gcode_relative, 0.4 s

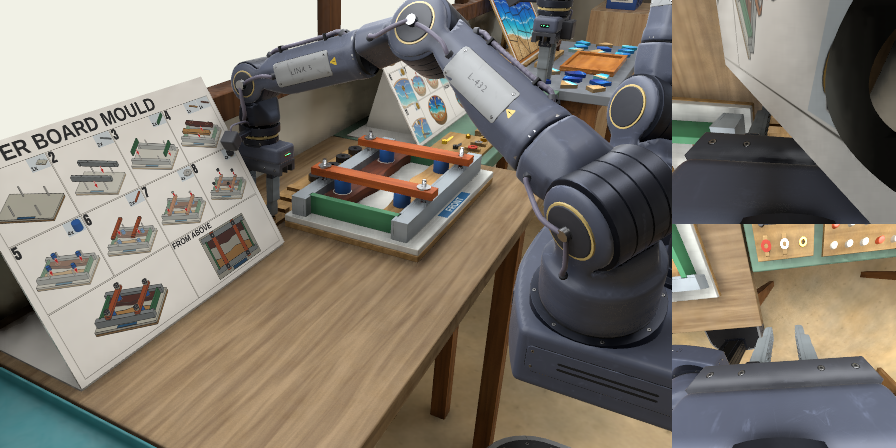R 301 -484 193, 0 0 -100, 0 -100 0, 31. L 637 67 32, 0 4 -100, 100 0 0, 35. Base. Camera 5 892 515, 45 -77 -45, -86 -50 0

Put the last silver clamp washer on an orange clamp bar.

T2 G91 G1 X-0.7 Y0.3 Z-3.2 A0.0 B0.0 C0.0 S0.0
